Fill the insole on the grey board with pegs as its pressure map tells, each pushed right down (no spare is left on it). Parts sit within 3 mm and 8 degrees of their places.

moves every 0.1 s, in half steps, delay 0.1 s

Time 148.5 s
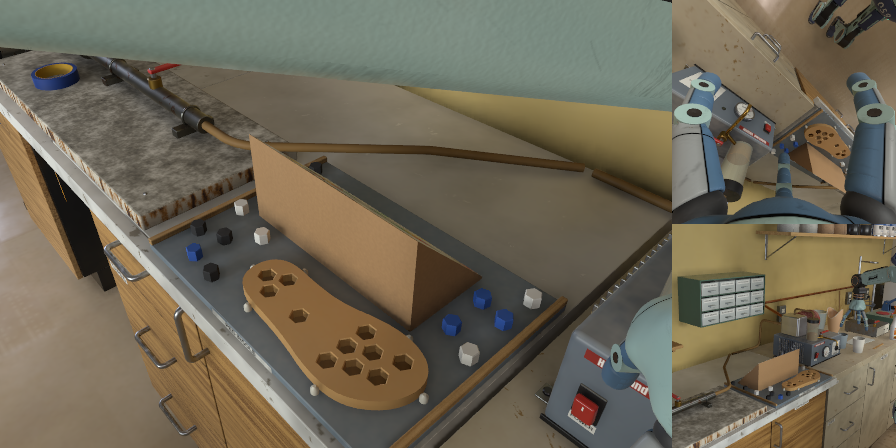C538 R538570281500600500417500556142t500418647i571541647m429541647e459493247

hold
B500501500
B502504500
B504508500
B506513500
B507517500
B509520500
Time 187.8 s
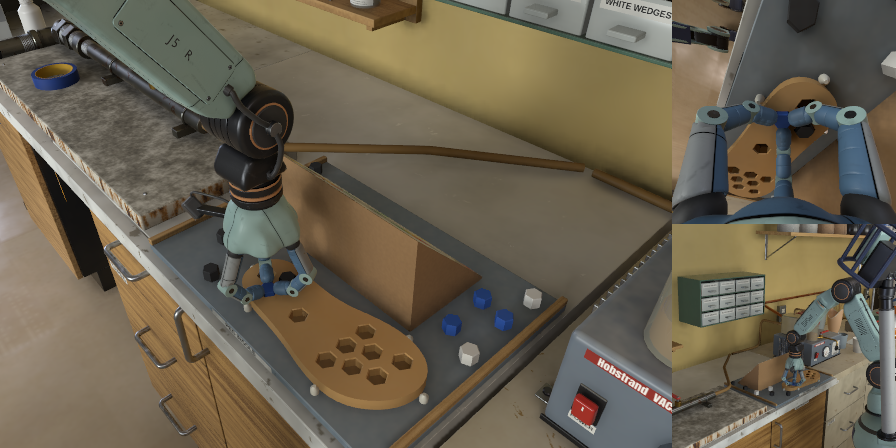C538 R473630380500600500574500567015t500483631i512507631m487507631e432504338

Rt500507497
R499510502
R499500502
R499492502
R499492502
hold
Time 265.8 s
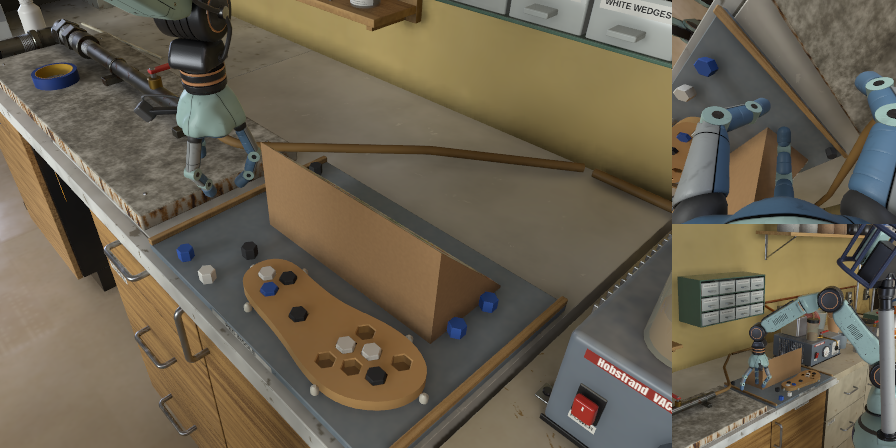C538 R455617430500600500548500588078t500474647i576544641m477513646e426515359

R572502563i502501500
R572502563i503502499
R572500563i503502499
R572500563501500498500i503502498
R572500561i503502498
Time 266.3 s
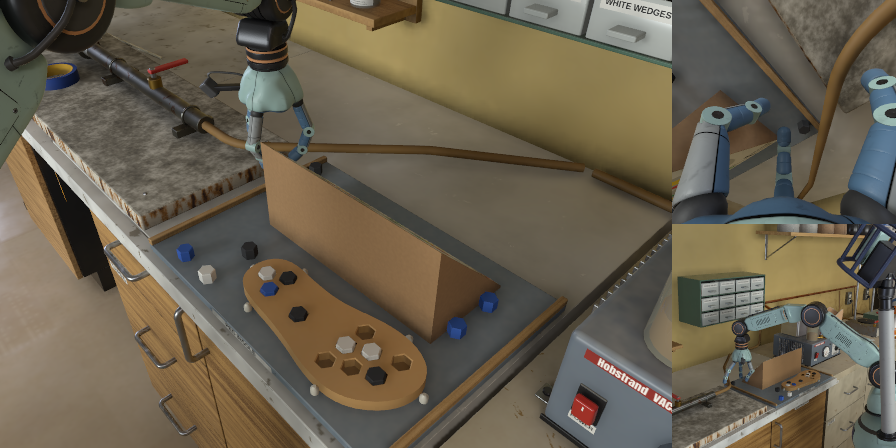C538 R475617448499600500548501588081t500474647i580546640m477513646e437537373

R560500552i503502499
R543504538
R522522519i502501499
R506536506i503502498
R500524500i503502498
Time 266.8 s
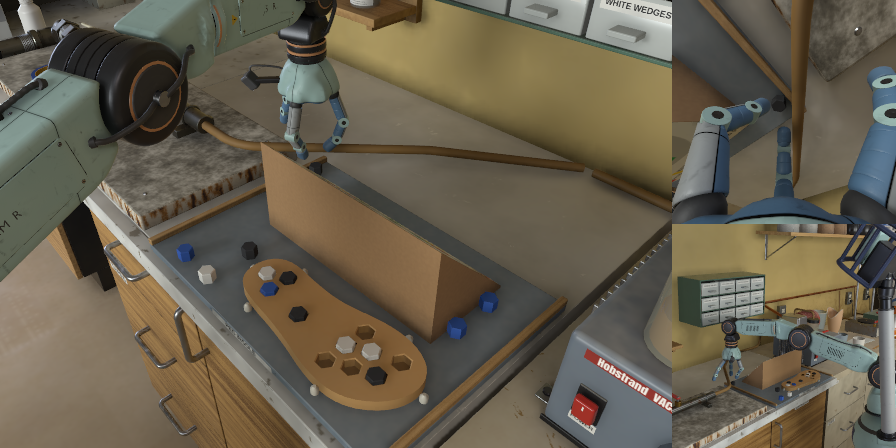C538 R485621456500600500548500588084t500474647i584549638m477513646e443559380

R500510500
Ri502501499
Ri502501499
Ri502501499
R499510502500502500500
R499518502500506500500
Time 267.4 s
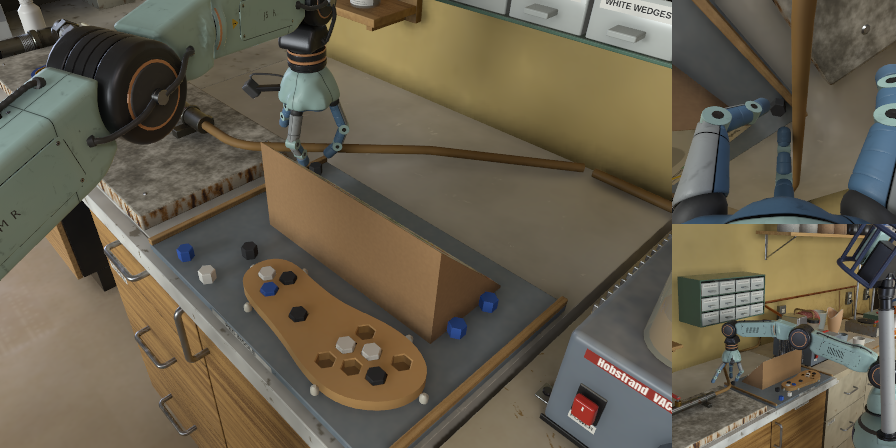C538 R485623456500600500548500588087t500474647i589551635m477513646e443559380

R500522500
R500520500
R500514500
R500508500
hold
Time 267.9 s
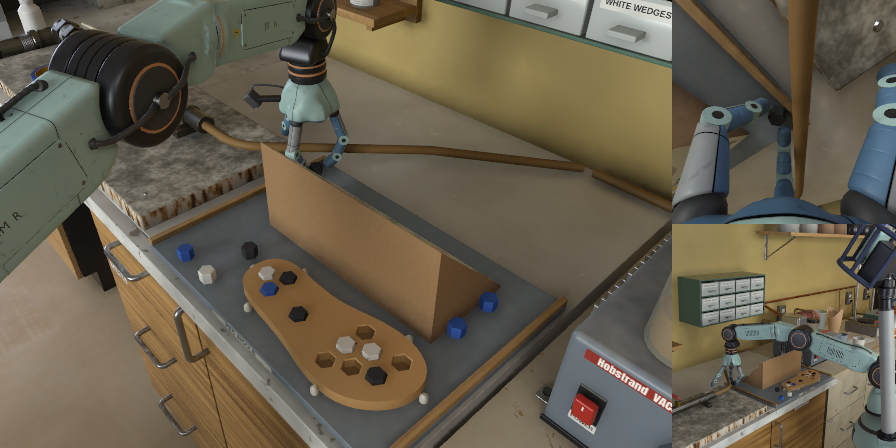C538 R485628456500600500550500587088t500474647i589552635m477513646e443559380

hold
hold
Rt500505501m504498501
hold
Rt500506501
Rt500507499m504497500
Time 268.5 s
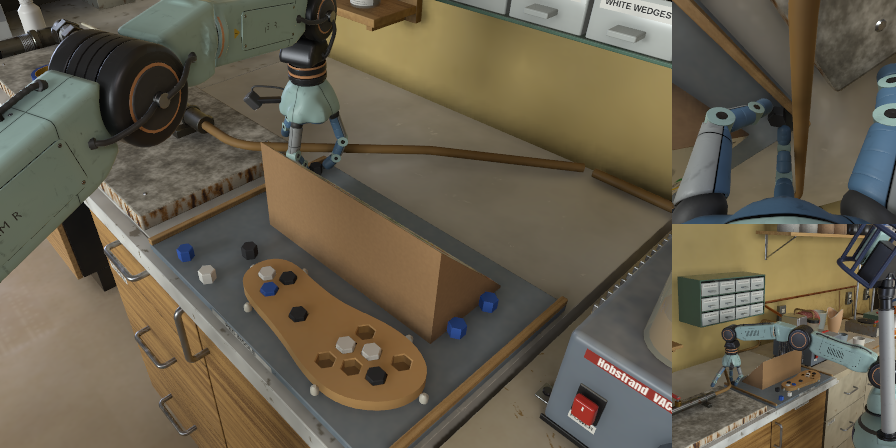C538 R485628456500600500550500587083t500478648i589552635m480512647e443559380

Rt500506499m505497500
hold
Rt500505499m505496499
Rt500507498m506495498
Rt500508497m507494496
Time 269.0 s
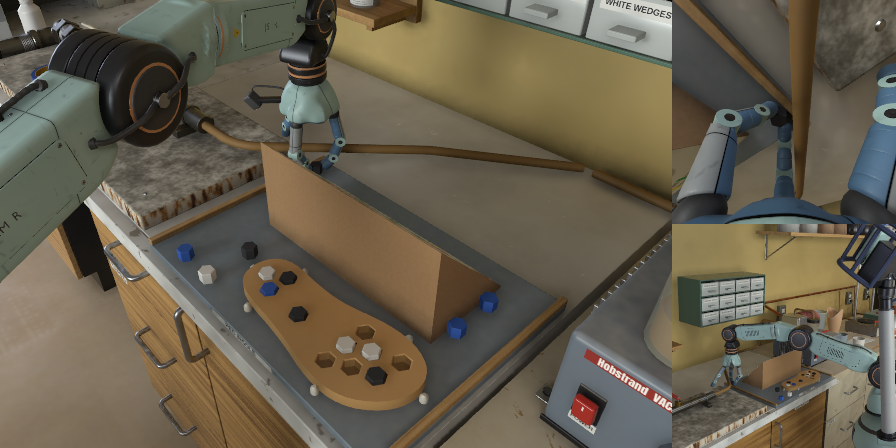C538 R485628456500600500550500587077t500483647i589552635m482511648e443559380

Rt500508496m507493496
Rm506492496
Rm505491496
R500498500
R500488500
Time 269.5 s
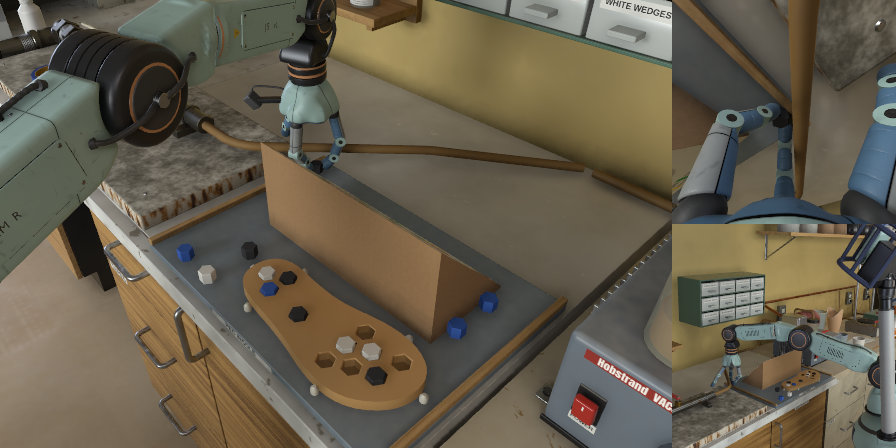C538 R485628456500600500550500587076t500486646i589552635m481511648e443559380

R500472500
R500454500
R498444499
R489462491
R478488481
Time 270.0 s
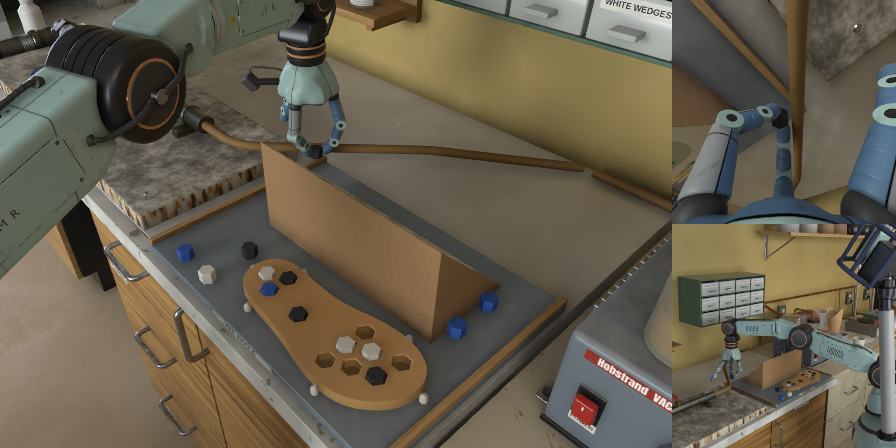C538 R484618456500600500550500587076t500487646i589552635m480511648e442555379

R459498466
R443498450
R433498440
R428500437
R426500436
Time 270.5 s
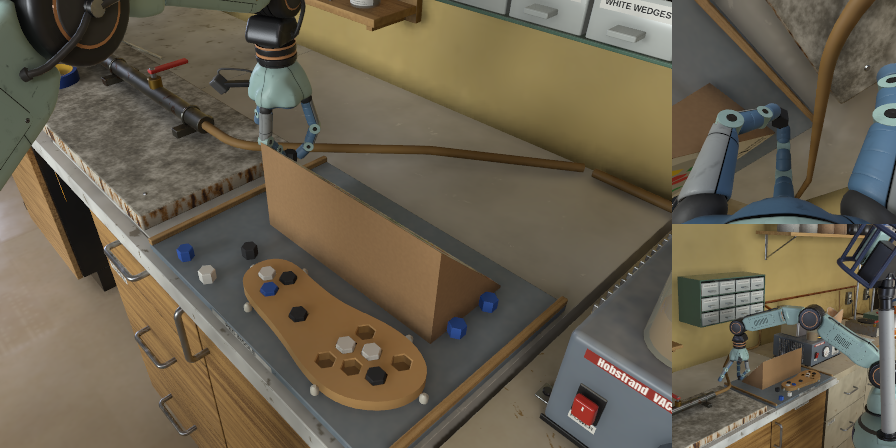C538 R471617444500600501550499587076t500487646i589552635m480511648e433527368

R424500435
R426500436
R431500434
R458500424
R487502417
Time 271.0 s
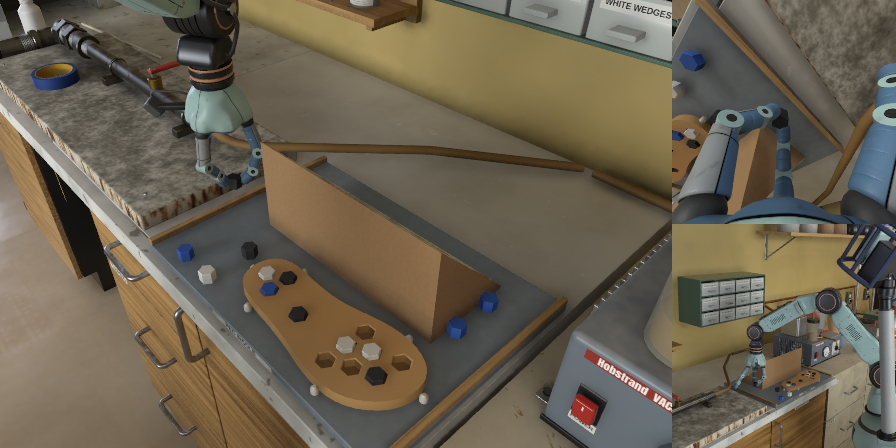C538 R451617426501600501550499587076t500487646i589552635m480511648e423510354

R503508429
R506520448
R506538473
R502552492
R500546500
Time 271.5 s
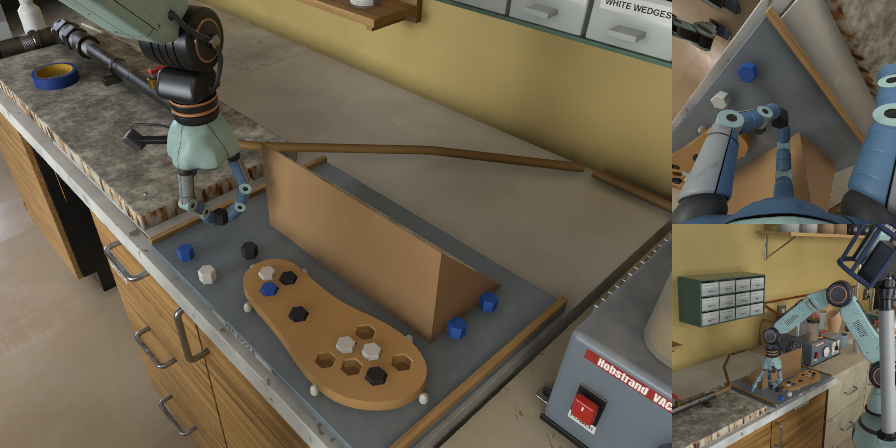C538 R452623411500600500550500586076t500487646i589552635m480511648e424508350

R500528500
R500512500
hold
hold
Rt500496499m498501500
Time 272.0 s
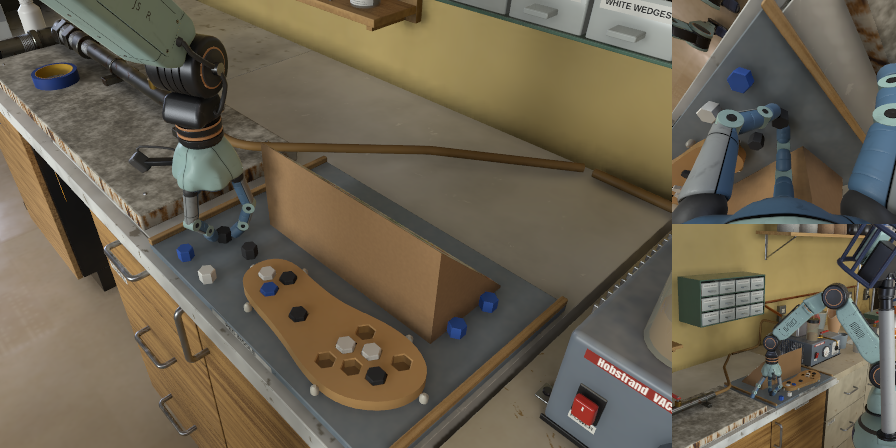C538 R452628411500600500550500586076t500487646i589552635m480511648e425509352

Rm496502500
Rt500496499m495503500
Rt500496499m497502500
Rt500492501m500500499
Rt500492502m501500499
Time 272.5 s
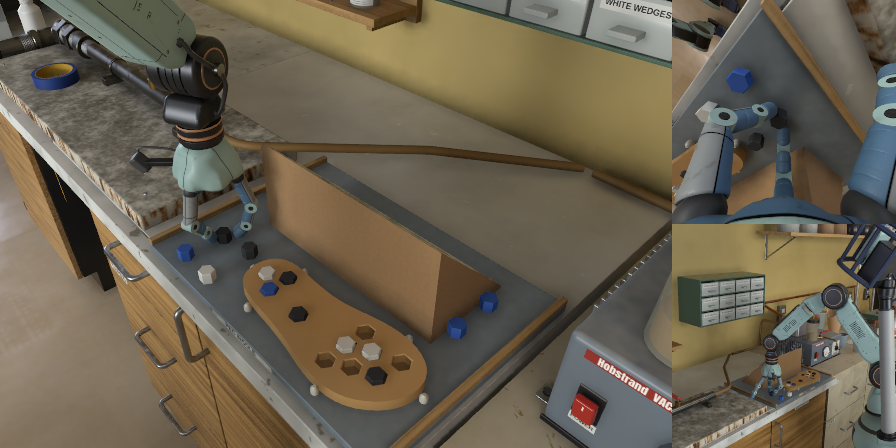C538 R452629411500600500550500586084t500481644i589552635m476513648e425509352

hold
hold
hold
R500480500t500478500i472484511m481511499
R500460500
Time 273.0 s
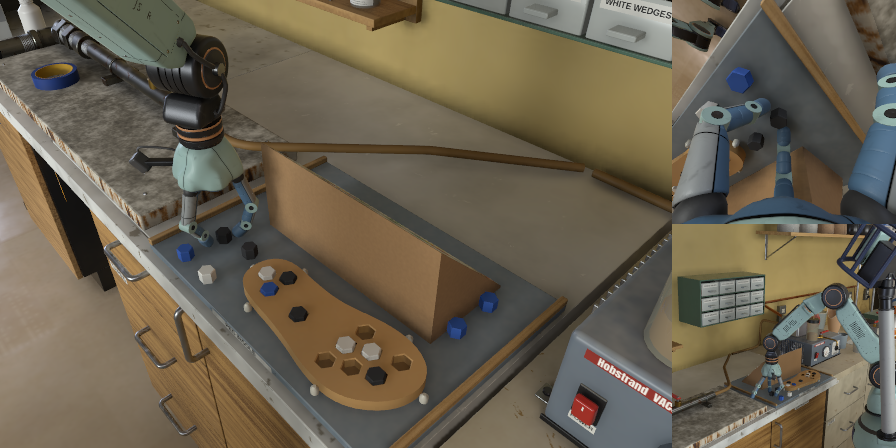C538 R452627411500600500550500586089t500468647i583548639m473515647e425508351

R500460500i477487508
R500470500i486491502
R500480500i488493501
R500488500i490494500
R500492500i490494500
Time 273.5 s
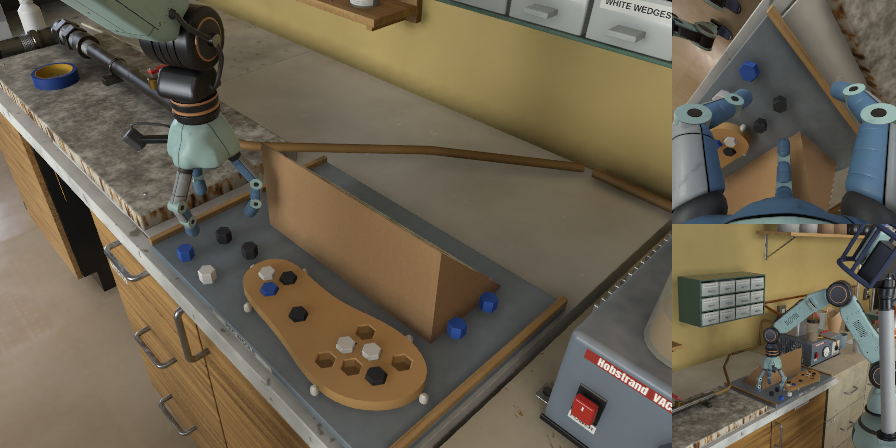C538 R452619411500600500550500586088t500452646i553530647m458524646e423506347

R500494500i490494500
R500496500t500502500i499499500m503499500
R500498500t500507499i495497500m509495499
Rt500501500i498499500m502499500
Rt500497501i496498500m497502501
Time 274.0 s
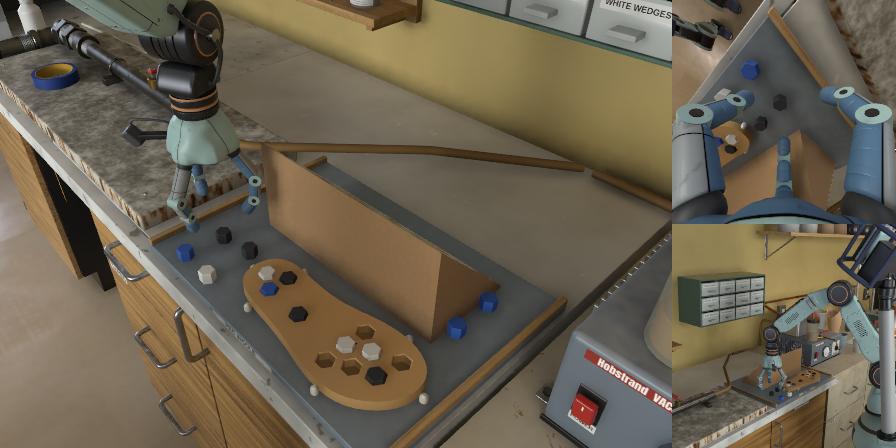C538 R452618411500600500550500586075t500456646i544525647m463521646e423505347

Rt500496501m495503501
hold
Rt500506497i495497499m506497495
R500500500500504500500t500511492i490494492m510494490
R500500500500510500500t500512489i490494490m512493487
R501502498500516500500t500512489i489494488m510494490
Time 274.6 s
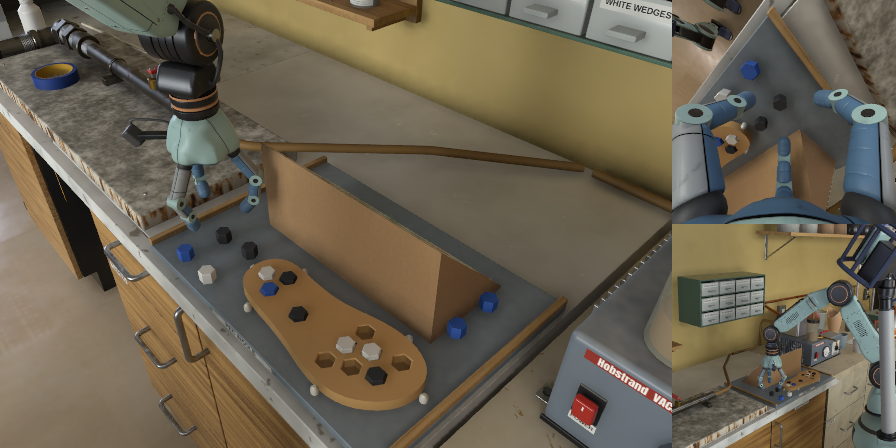C538 R452618411500600500552500585062t500461641i535520642m467519640e423505347

R504504497500520500500t500509493i490494492m510494495
R504504497500524500500i490495496m505497499
R504504497500524500500i498499499m505497500
R502504497500522500500t500503500i496498500
R502504497500522500500t500496502i498499499m502499499
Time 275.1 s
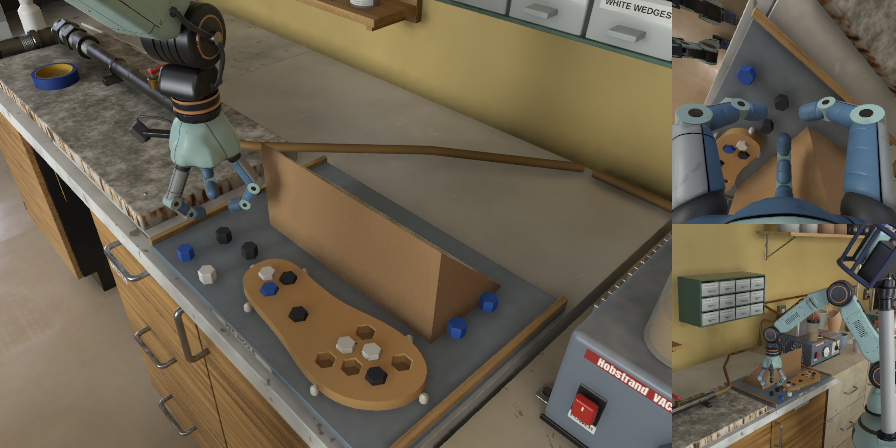C538 R453619411500600500568500573037t500472632i523513633m478512633e423506347

R504504497500524500500t500499500i493496497m505497497
R504508497500524500500t500503499i498499499m502499499
R504522497500522500500t500508497i496497498m505497498
R501536498500520500500t500510496i493496496m508496496
R501528498500514500500t500499500i502501501m498501501
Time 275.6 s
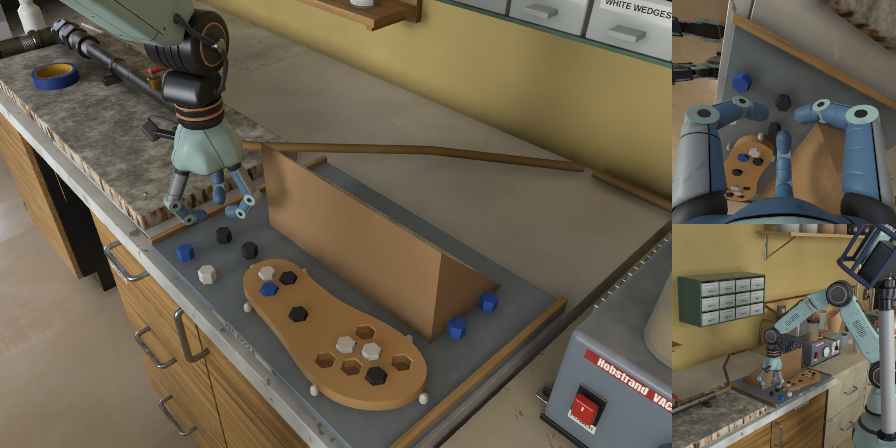C538 R453623410500600500583500556026t500477631i517510631m484510631e425507349

R500508500t500498502m495503503
Ri505503503
hold
R500504500t500506500i497498501m504498500
R502518501t500507500
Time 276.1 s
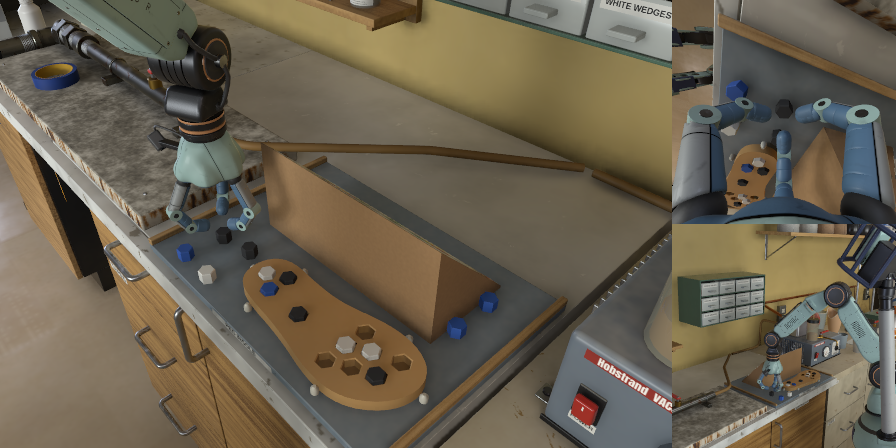C538 R453625410500600500585500553030t500477633i520511632m481511633e425508350

R502532501500502500500i496498500m504497500
R500526500t500504500i496498500m504497500
R500510500t500503500i496498500m504497500
R500502500t500503500i496498500m504498500
Rt500498500i496497500m500501500
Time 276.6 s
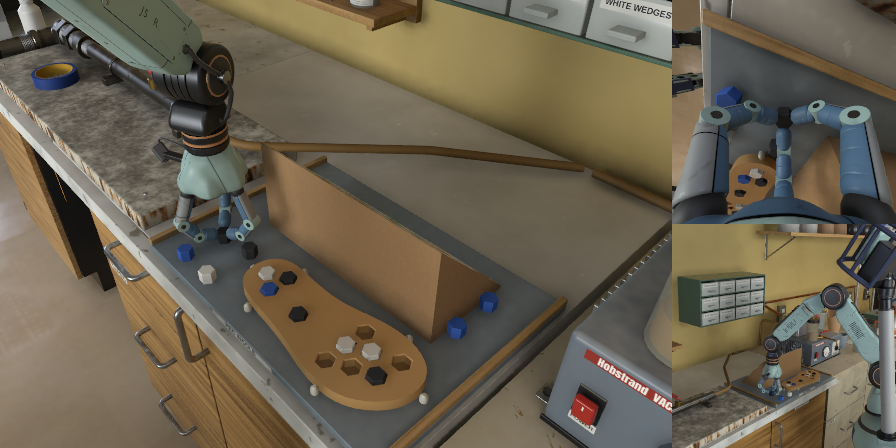C538 R454630410500600500585500552016t500484633i514508633m486508633e426510352

Rt500501499i498499498m503498498
Rt500503497i496498496m505497496
Rt500504498i496498497
Rm505497497
R500500500
R500486500t500504498i495497497m506496497
R500472500m506496496
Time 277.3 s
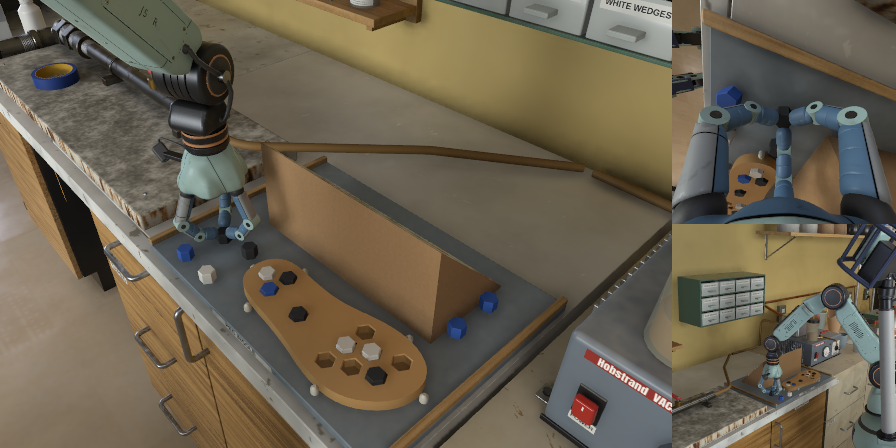C538 R454630410500600500585500552014t500484632i513508632m487507632e426509351

R501460498t500505497i494496496m507496495
R504458493500498500500i493496496m507495495
R516470475500496500500
R529488457500494500500
R543496435500494500500
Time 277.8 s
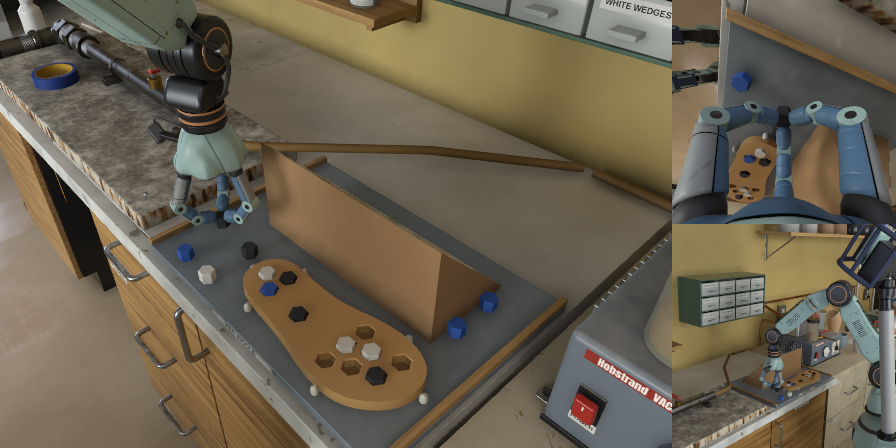C538 R456621406500600500584500554014t500484632i513507632m487507632e424505345

R554498420500494500500
R556500412498494499500
R556500412498494499500t500506496i492495494m508495494
R557500415498494499500t500507496m509494494
R557500415498496499500i490494493m510493493
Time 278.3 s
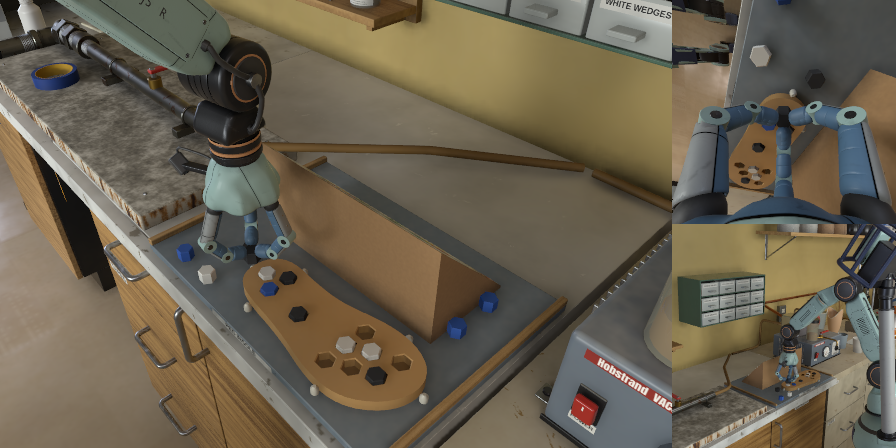C538 R471621384500600501581500559014t500484632i513507632m487507632e427501334

R557500415498496499500
R558500413498494499500t500508495
R556500412498494499500
R555500414500494500500
R545500431498494499500
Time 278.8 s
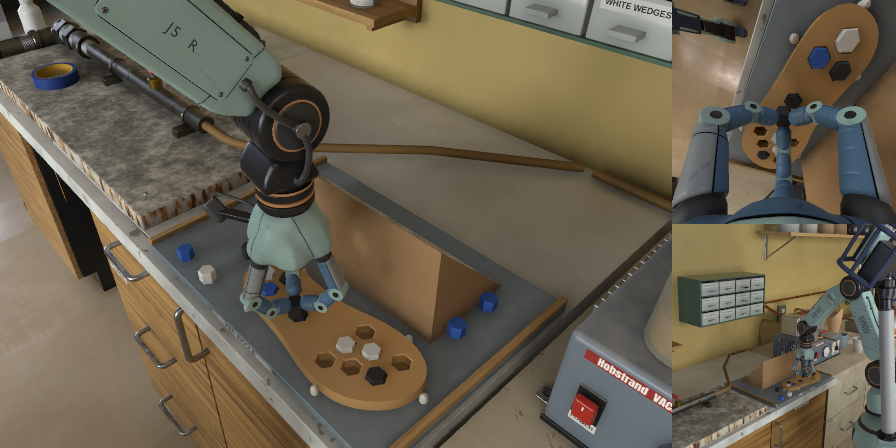C538 R486621360500600501578500563014t500484632i513507632m487507633e432500327

R532500451498496499500
R516500475
R504500493498498499500t500505497i494496495m507495495
R500500500
hold
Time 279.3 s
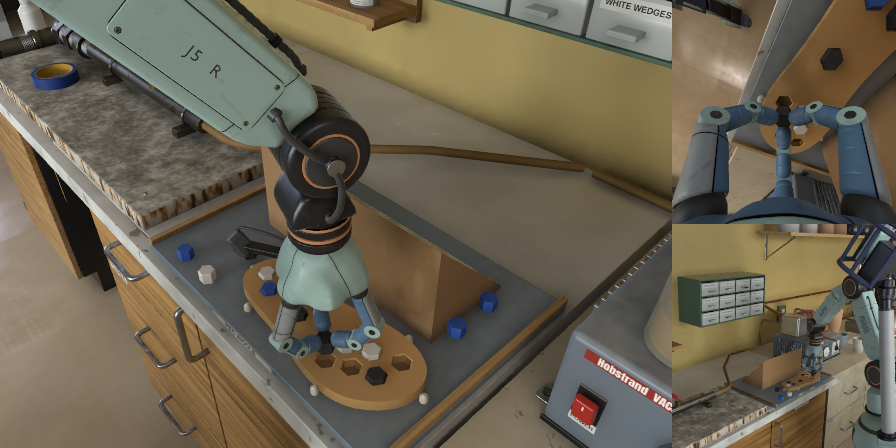C538 R492621351500600500576500566014t500484632i513507632m487507633e433500325

R499504502
R500518504
R500530504
R501532503
R500528500
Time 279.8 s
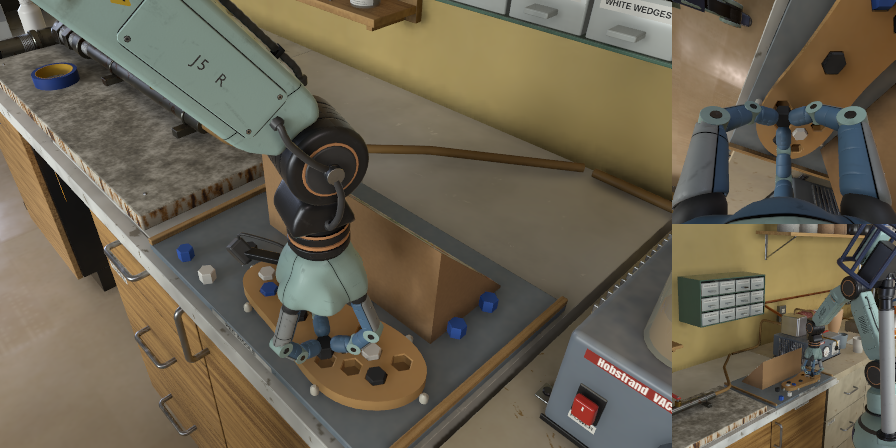C538 R492625352500600500576500565014t500484632i513507632m487507633e437502327

R500526500
R499530502t500507496m509495494
R499524502t500508495i493496496m510495494
R499512502t500509495i492495495m511494493
hold
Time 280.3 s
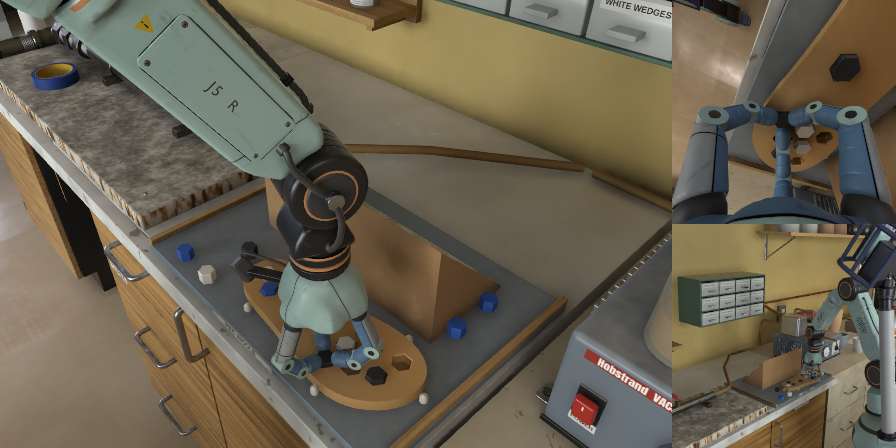C538 R492630352501600500576500565015t500484632i513507631m486507632e439503328

hold
R499500502
R499492502
R499490502
hold
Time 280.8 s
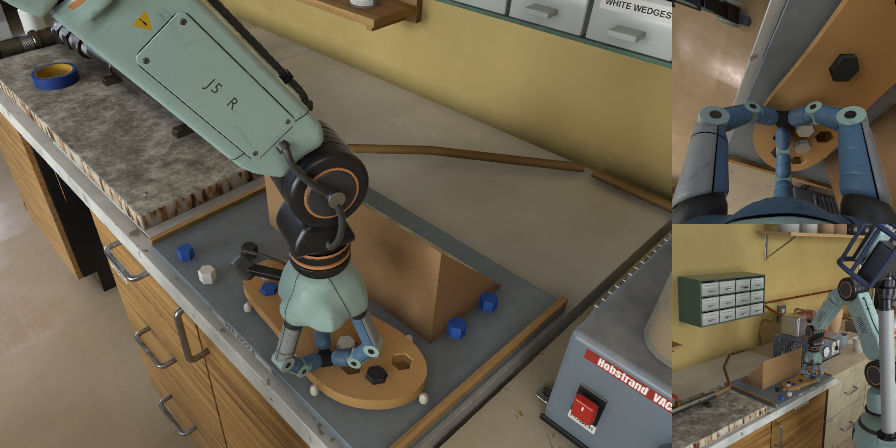C538 R492629352500600500576500565014t500484632i513507632m486507633e438503328

hold
hold
R499504502t500504497i496497497m506496496
Rt500499500i499500500m501500500
R499484502500494500500t500498500i502501500m498501500
R501462503500484500500t500496500i504502500m496502500
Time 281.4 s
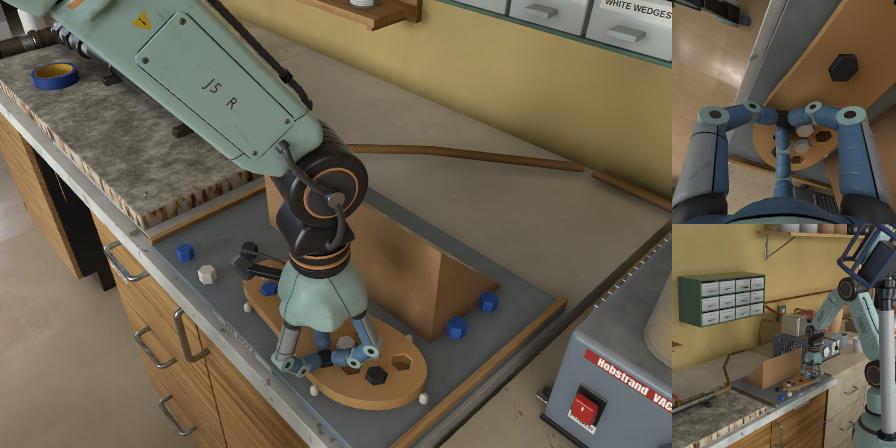C538 R492628352500600500574500567015t500483632i512507632m486507633e437502327

R502446501500474500500t500493500i507504500m493504500
R505434498500468500500i506504501
R509420500499466502500t500497500m497503500
R510408503499466502500
R510402503500466500500i501501500
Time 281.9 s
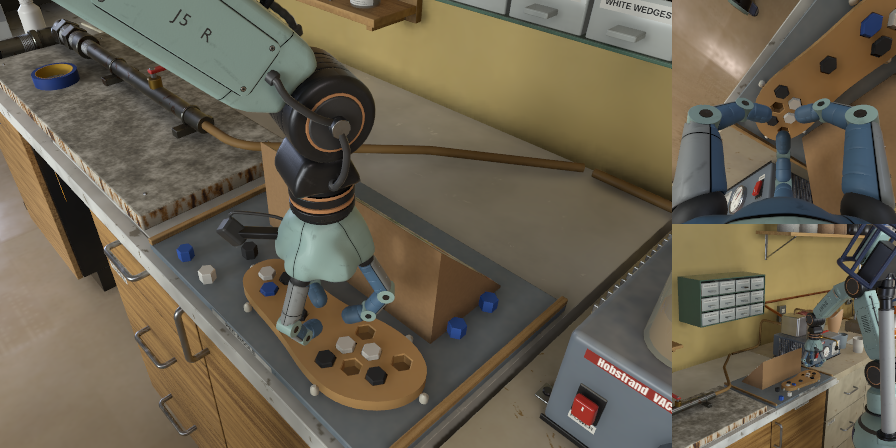C538 R494608352500600500552500585030t500476632i519511632m480511633e428497322

R514410503500466500500
R544442508499466502500
R576478515499464502500
R597498520500464500500
R598502521500466500500
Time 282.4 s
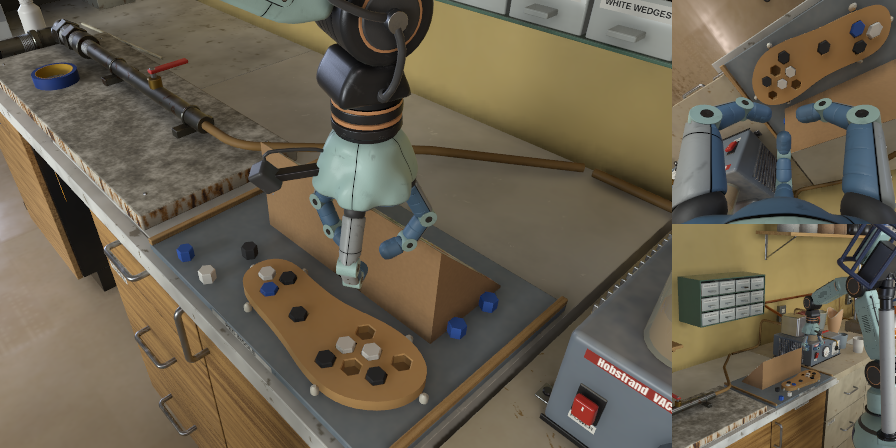C538 R509594356500600500520500598030t500476632i520512632m480511633e434500324

R597502520500466500500
R597502520501466498500
R596502521501466498500
R596504521499466497500
R590510518499466497500
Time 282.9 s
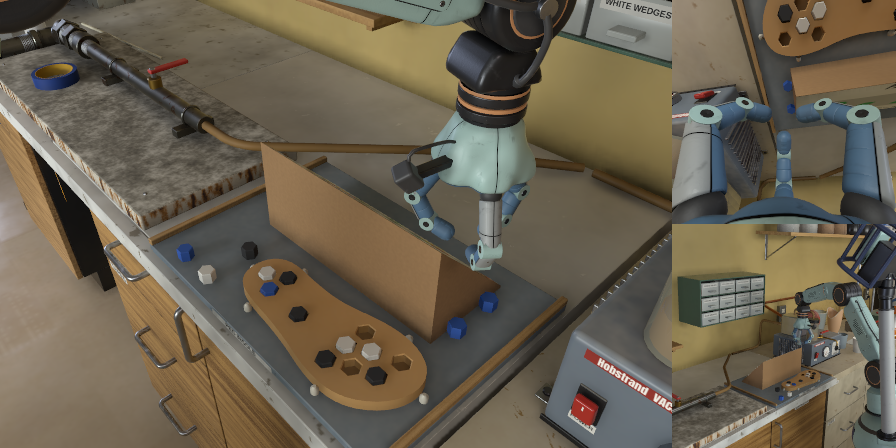C538 R535594361499600500488500599030t500476632i520512632m480511633e456516330

R580522517501464498500
R551552510501464498500
R522582505501466498500
R508596502501466498500
R506596501501466498500
